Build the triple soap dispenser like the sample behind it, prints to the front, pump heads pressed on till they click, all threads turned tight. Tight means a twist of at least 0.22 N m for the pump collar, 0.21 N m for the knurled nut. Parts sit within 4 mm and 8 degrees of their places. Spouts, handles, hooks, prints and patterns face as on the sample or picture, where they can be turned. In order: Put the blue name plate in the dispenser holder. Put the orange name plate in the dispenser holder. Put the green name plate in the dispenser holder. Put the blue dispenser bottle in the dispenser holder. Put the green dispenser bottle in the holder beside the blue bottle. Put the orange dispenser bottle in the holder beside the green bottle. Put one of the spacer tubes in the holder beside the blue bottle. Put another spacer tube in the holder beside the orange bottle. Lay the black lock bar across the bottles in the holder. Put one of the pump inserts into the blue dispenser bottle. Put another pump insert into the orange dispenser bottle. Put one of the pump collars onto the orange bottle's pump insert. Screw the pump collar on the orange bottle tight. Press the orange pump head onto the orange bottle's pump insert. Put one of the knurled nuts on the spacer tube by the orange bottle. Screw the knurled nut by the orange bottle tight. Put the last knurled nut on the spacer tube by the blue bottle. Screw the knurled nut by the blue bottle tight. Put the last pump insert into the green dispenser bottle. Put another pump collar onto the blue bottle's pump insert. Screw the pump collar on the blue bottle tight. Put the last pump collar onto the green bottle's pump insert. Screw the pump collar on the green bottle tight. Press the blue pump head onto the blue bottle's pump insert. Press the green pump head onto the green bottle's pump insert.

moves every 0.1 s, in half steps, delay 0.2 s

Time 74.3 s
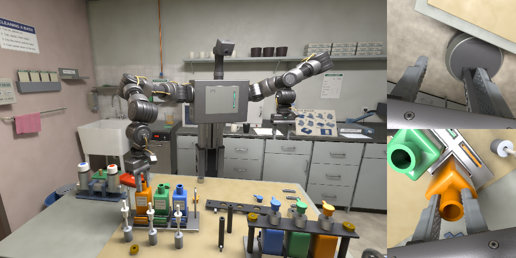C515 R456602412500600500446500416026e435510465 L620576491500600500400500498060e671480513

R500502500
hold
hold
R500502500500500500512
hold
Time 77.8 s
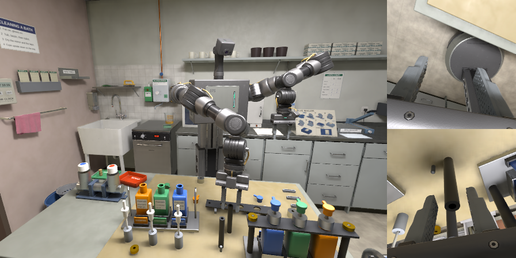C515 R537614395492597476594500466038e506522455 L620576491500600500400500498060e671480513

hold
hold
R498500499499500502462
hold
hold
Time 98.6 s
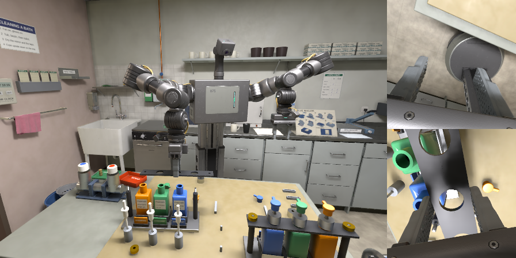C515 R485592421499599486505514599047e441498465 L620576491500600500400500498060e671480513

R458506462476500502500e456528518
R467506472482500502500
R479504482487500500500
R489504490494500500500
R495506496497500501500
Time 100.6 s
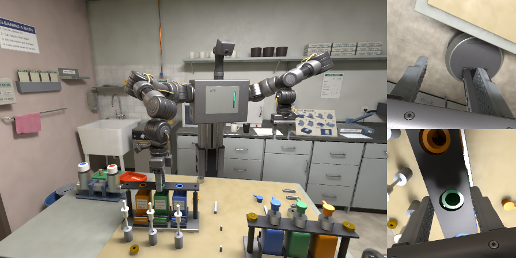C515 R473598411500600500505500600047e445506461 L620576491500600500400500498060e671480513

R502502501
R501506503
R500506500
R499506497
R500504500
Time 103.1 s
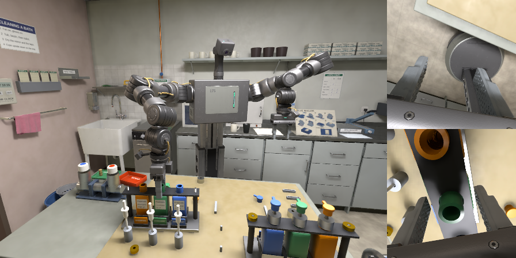C515 R473603411500600500505500600058e446509460 L620576491500600500400500498060e671480513

R490440461498514489500
R484456437496522482500
R476480411494528475500
R475500407497528473476
R478510418497524478500
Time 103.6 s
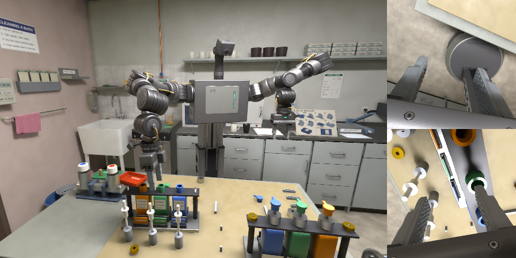C515 R470590397514599495521502598058e448506460 L620576491500600500400500498060e671480513

R487510445496516486500
R495504477
R499498497498502499500
R499498502
hold
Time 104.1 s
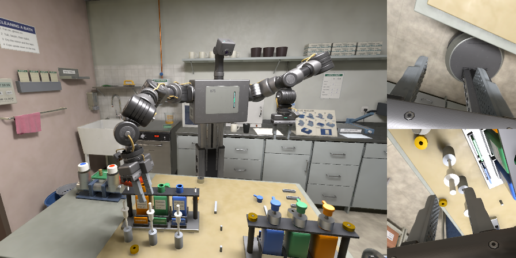C515 R467592385524597491533500594034e460515455 L620576491500600500400500498060e671480513

hold
hold
hold
hold
hold
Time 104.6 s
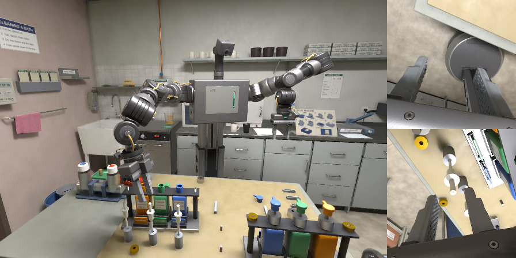C515 R467592385524597491533500594034e460515455 L620576491500600500400500498060e671480513

hold
R512524496
R522548493
R516552495
R505542498
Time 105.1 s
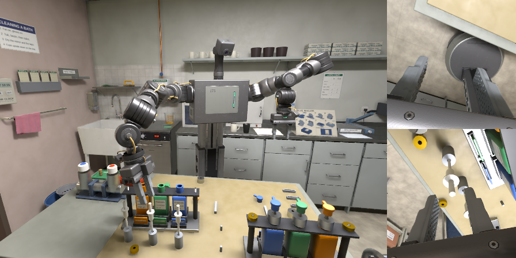C515 R469597384524597491533500594034e462518454 L620576491500600500400500498060e671480513

R500524500
R497508501
hold
R500500500500500500466
hold
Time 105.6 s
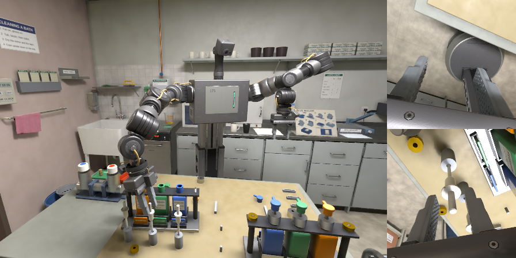C515 R469603384524597491533500594034e463523454 L620576491500600500400500498060e671480513

hold
hold
R499498502
hold
hold
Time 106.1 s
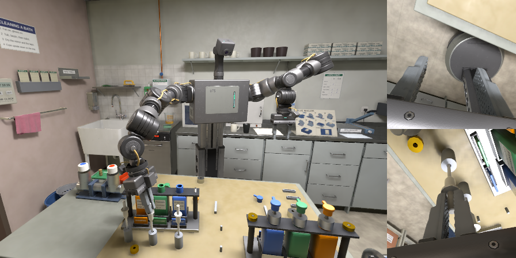C515 R470603384524597491533500594008e463523454 L620576491500600500400500498060e671480513

hold
R500468500
R501434503
R506412508
R513406517
R526394530501502498500
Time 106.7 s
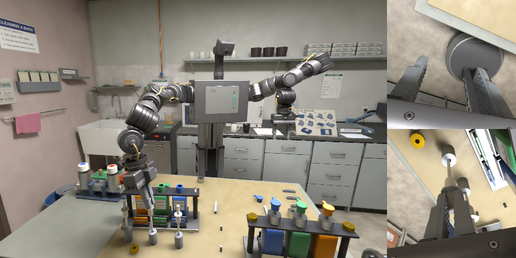C515 R470594384524597491533500594008e460514455 L620576491500600500400500498060e671480513

R537390545503504499500
R543396553
R547412559500502500500
R552440563500504500500e454452535
R556466566503504499500
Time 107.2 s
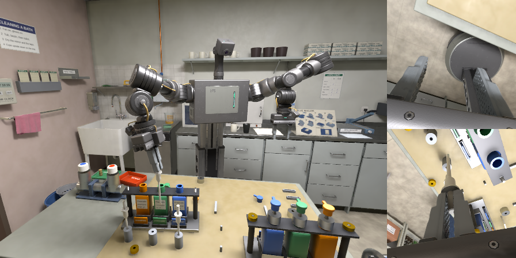C515 R478566394524597490535500594008e447494463 L620576491500600500400500498060e671480513

R552492563503504499500
R542508549
R524508527
R507504509
hold
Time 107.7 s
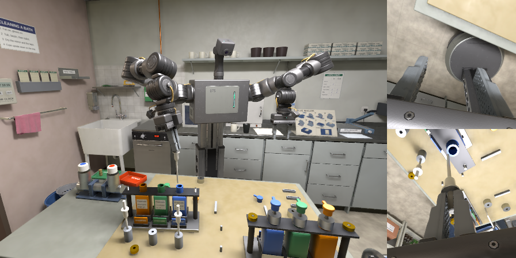C515 R491561410524597490538501592008e440491468 L620576491500600500400500498060e671480513

hold
R500508500501502503500
R501518498
R503522499501500503500
R501526498
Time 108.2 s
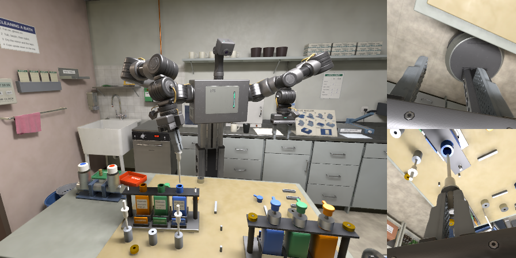C515 R491562410523597490539500592008e440492467 L620576491500600500400500498060e671480513

R500544500
R499566502
R498582499
R498588499
R500576500
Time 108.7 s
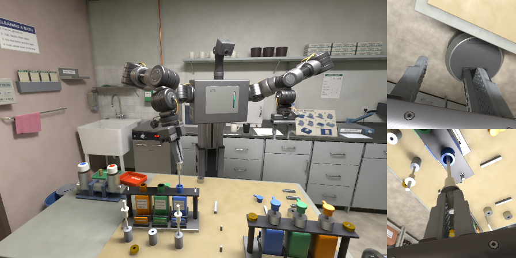C515 R492575410522597491539500592008e440500465 L620576491500600500400500498060e671480513

R502558501
R502546501
R499538502
R499522502
hold
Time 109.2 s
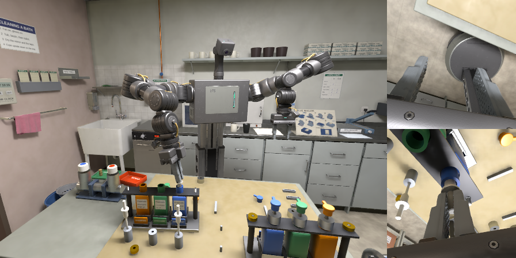C515 R492592410522597491539500592008e440508463 L620576491500600500400500498060e671480513

R500500500
hold
R500500500500500500512
hold
hold
hold
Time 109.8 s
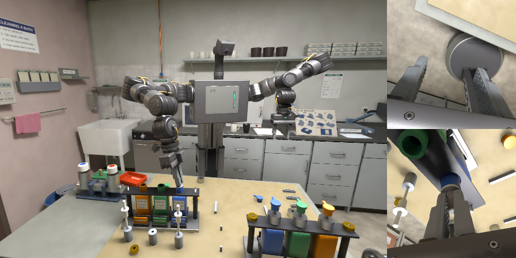C515 R492595410522597491539500592016e440510463 L620576491500600500400500498060e671480513

R500494500
R500470500
R498446499e497464508
R487442495500504500500e494460511
R467454486500510500500
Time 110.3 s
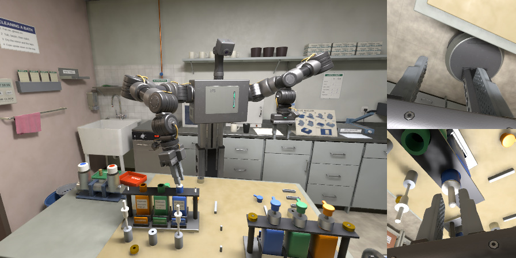C515 R491589410522597491539500592020e439506464 L620576491500600500400500498060e671480513

R434474471500520500500
R406492459500526500514
R388506451500532500500
R381518446500534500500
R385528447498534499500
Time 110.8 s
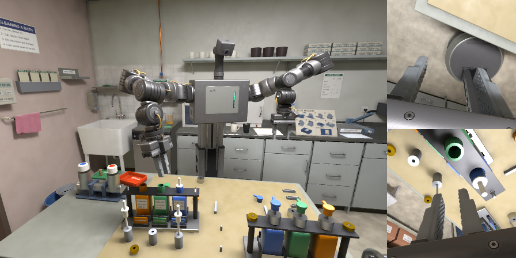C515 R472583401520597486556500583029e435504467 L620576491500600500400500498060e671480513

R390536451498532499500
R414536462498524499500
R440532473497516501500
R469520485497508501500
hold
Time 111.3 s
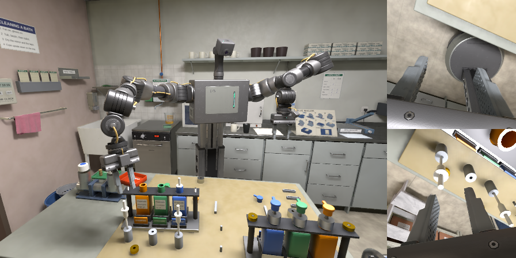C515 R446591390517597481575500566034e436511465 L620576491500600500400500498060e671480513

hold
hold
hold
hold
R509524493
R517548487
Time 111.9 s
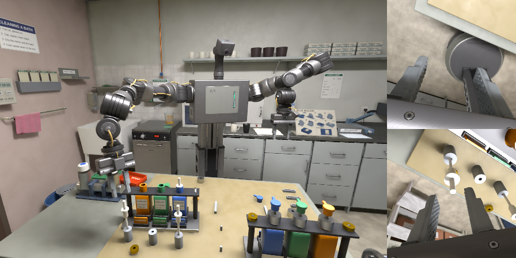C515 R445592389517597480576500565034e436512464 L620576491500600500400500498060e671480513

R514552490
R504542495500502500500
R500524500
R499506502500500500500
R499498502
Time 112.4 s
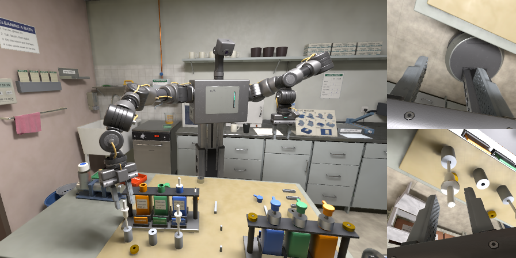C515 R447603387517597480576500565034e440519462 L620576491500600500400500498060e671480513

R500498500500500500466
hold
hold
hold
hold
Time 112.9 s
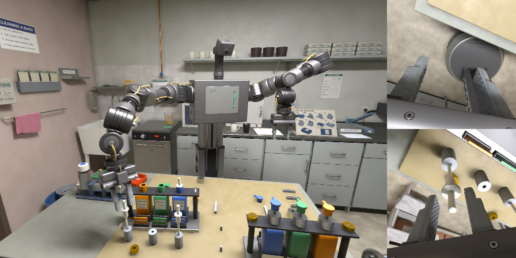C515 R447603387517597480576500565025e441519462 L620576491500600500400500498060e671480513

hold
hold
hold
R499472502
R499442502
R501418503
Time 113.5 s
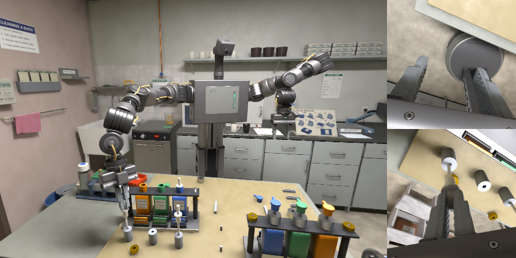C515 R447603387517597481576500565008e440518462 L620576491500600500400500498060e671480513

R502404505
R504394512
R507390522
R515402537500502500500
R520418553500504500500
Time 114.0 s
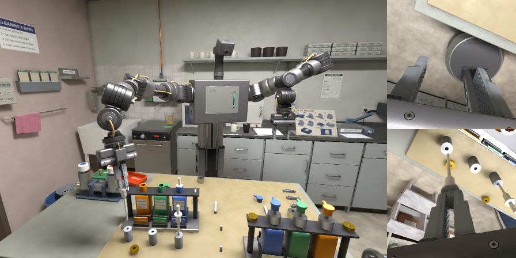C515 R448578389517597480576500565008e437502466 L620576491500600500400500498060e671480513

R525442570500506500500e442456552
R529462580503506499500e440466558
R529484576503504499500e450486546
R524500559501504498500
R514504532
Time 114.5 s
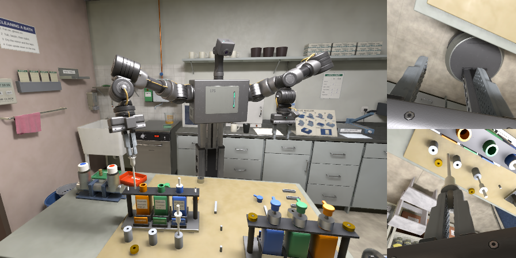C515 R454560406516596479579501561008e422492479 L620576491500600500400500498060e671480513

hold
hold
hold
R502504501501500503500
R502506501503500503500
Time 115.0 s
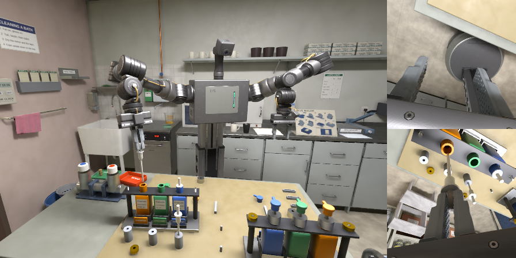C515 R456561412516596479580500560008e420493482 L620576491500600500400500498060e671480513

R500510500503500503500
R501514498503500503500
R500520500
R500526500
R499544502
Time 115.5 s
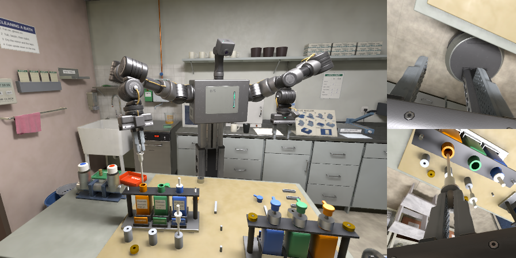C515 R457564411513597481580501560008e421494480 L620576491500600500400500498060e671480513

R500564500
R500584500
R500588500
R500576500
R500556500
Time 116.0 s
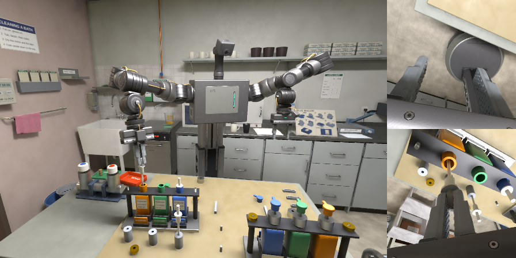C515 R457580412513597482580501560008e420503478 L620576491500600500400500498060e671480513

R499544502
R499538502
R500524500
R500508500
hold
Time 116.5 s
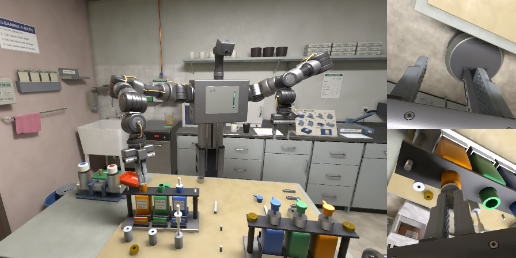C515 R457595412513597481580500560008e420509476 L620576491500600500400500498060e671480513

hold
R500502500500500500512
hold
hold
hold
R500482500e502484501
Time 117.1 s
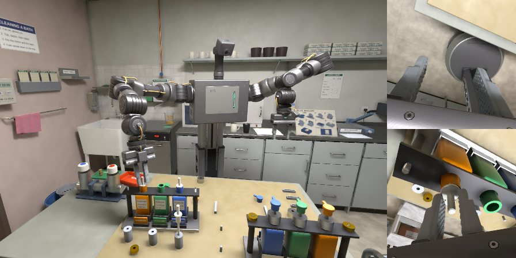C515 R457595411514597481580500560020e420509476 L620576491500600500400500498060e671480513

R500454500
R504440506
R511446517502500501500
R523464531504500501500
R536488548503498503500
